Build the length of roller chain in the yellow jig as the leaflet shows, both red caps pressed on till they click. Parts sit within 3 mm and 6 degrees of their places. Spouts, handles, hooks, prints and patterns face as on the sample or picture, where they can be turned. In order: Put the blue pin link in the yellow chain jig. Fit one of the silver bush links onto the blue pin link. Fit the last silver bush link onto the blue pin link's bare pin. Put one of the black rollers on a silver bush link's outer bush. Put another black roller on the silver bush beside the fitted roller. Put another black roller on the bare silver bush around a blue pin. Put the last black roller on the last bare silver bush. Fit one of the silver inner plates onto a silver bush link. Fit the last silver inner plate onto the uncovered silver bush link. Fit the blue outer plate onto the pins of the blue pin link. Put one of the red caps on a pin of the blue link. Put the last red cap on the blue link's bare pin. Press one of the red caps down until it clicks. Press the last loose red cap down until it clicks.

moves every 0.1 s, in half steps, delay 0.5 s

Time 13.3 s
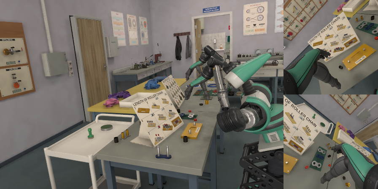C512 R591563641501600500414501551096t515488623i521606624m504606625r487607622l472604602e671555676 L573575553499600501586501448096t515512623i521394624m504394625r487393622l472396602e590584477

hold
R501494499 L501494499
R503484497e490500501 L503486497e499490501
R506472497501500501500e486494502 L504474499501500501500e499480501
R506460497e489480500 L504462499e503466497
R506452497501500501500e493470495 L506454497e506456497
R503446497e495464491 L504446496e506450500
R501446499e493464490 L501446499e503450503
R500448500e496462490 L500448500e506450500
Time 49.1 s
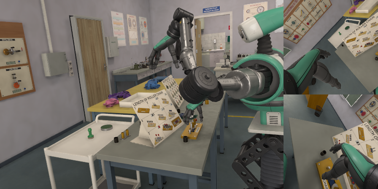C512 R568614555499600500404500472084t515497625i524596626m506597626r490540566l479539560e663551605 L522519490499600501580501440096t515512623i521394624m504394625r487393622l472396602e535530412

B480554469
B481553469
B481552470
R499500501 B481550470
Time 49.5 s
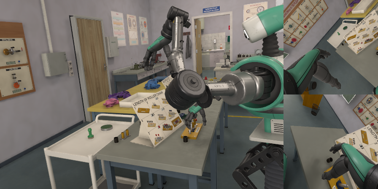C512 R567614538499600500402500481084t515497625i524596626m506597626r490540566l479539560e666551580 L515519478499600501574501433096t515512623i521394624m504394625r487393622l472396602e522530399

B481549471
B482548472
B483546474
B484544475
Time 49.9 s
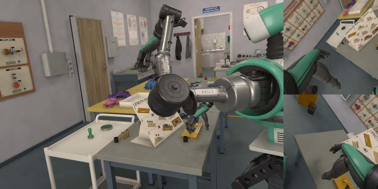C512 R565614522499600501401500490084t515497625i524596626m506597626r490540566l479539560e667551555 L508519467499600501568501427096t515512623i521394624m504394625r487393622l472396602e507530388

B484541476
B485539477
B486537478
B487534480
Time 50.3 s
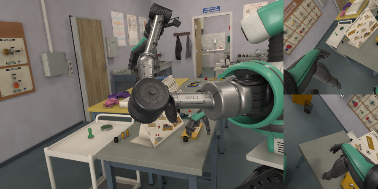C512 R562613508499600501400499498084t515497625i524596626m506597626r490540566l479539560e666551533 L501519457499600501562501421096t515512623i521394624m504394625r487393622l472396602e494530379

B488531482
B489528484
B490526485
B491523486
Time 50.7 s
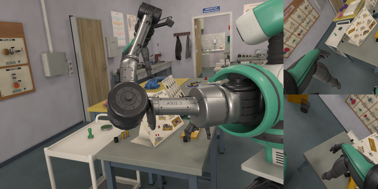C512 R558614496500600501400500504084t515497625i524596626m506597626r490540566l479539560e664551515 L494519450499600501556501417096t515512623i521394624m504394625r487393622l472396602e482530372

B492520488
B493516490
B495513493
B496510495
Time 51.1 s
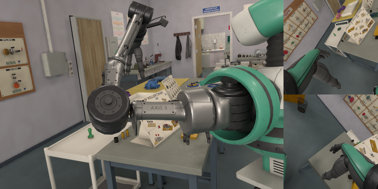C512 R555614488500600501400500509084t515497625i524596626m506597626r490540566l479539560e662551501 L488519444500600501552501415096t515512623i521394624m504394625r487393622l472396602e473530368

B498507496
hold
B501503498
B505507497
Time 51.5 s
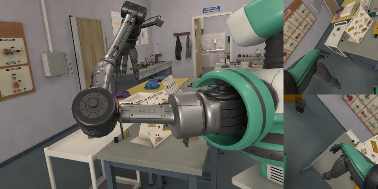C512 R553613482500600501401500513084t515497625i524596626m506597626r490540566l479539560e661551493 L484519441500600501549501413096t515512623i521394624m504394625r487393622l472396602e468530365

B510514494
B515521491
B519529489
B524535486
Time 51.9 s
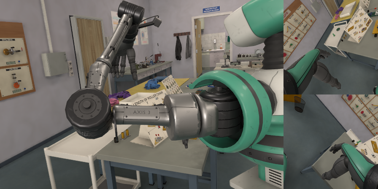C512 R552613481500600501401500514084t515497625i524596626m506597626r490540566l479539560e660551491 L483519440500600501549501413096t515512623i521394624m504394625r487393622l472396602e466530365

B528540483
B532544480
B535549479
B538553477
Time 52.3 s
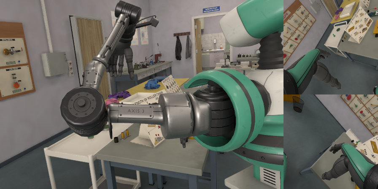C512 R547613482499600501401499516084t515497625i524596626m506597626r490540566l479539560e653551491 L478519443499600501547501412096t515512623i521394624m504394625r487393622l472396602e456530369

B540557476
B542559475
B543561474
B544562473
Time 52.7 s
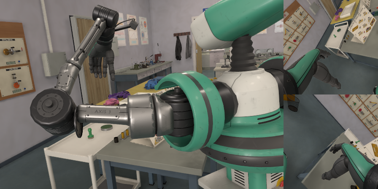C512 R531613487499600501402499520084t515497625i524596626m506597626r490540566l479539560e637551490 L460519451499600501542501409096t515512623i521394624m504394625r487393622l472396602e434530378

B545563473
B545562473
B544561474
B542559475
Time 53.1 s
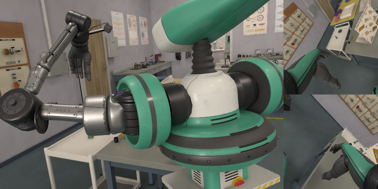C512 R510613494500600501404500527084t515497625i524596626m506597626r490540566l479539560e615551490 L436519463500600501536501407096t515512623i521394624m504394625r487393622l472396602e405530393

B540556476
B538553477
B535549479
B531545481
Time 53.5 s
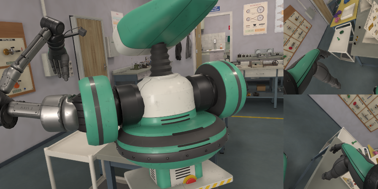C512 R487614504500600501406500534084t515497625i524596626m506597626r490540566l479539560e591551492 L411519479500600501529501404096t515512623i521394624m504394625r487393622l472396602e375530411

B527539483
B523534485
B519528488
B515521491
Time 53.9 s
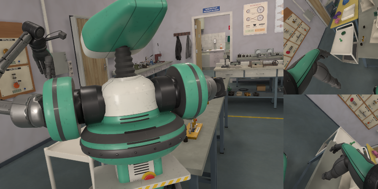C512 R467614514500600501409500540084t515497625i524596626m506597626r490540566l479539560e571551495 L390519494500600501523501403096t515512623i521394624m504394625r487393622l472396602e350530428

B511514494
B506508497
hold
hold
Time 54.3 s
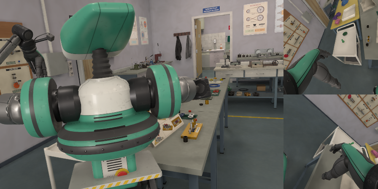C512 R454614522500600501411500545084t515497625i524596626m506597626r490540566l479539560e559551497 L376519506500600501518501402096t515512623i521394624m504394625r487393622l472396602e334530440

hold
hold
hold
R499498501
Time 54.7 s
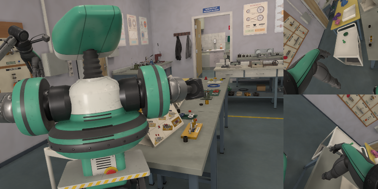C512 R450614525500600500411500546084t515497625i524596626m506597626r490540566l479539560e555551498 L371519510500600501516501401096t515512623i521394624m504394625r487393622l472396602e330530444

R500486500500506500500
R501468501500512500500
R503442506500522500500
R502418514500530500500
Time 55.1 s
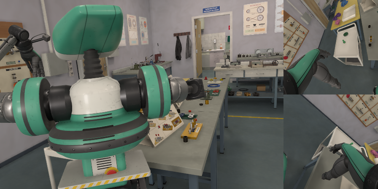C512 R450613524500600501411499546084t515497625i524596626m506597626r490540566l479539560e555551498 L372519509500600501516501401096t515512623i521394624m504394625r487393622l472396602e330530444

R502406526500536500500
R503404538500538500500
R506410554500540500500e484460518
R510416567500540500500
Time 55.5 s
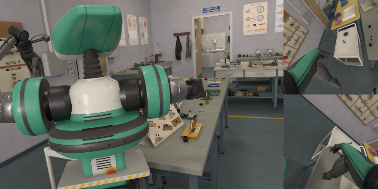C512 R450609525500600501414500551084t515497625i524596626m506597626r490540566l479539560e555549498 L372519509500600501517501401096t515512623i521394624m504394625r487393622l472396602e330530444

R513426578500540500500
R514438585500540500500
R513450594500540500500
R513458600500540500500
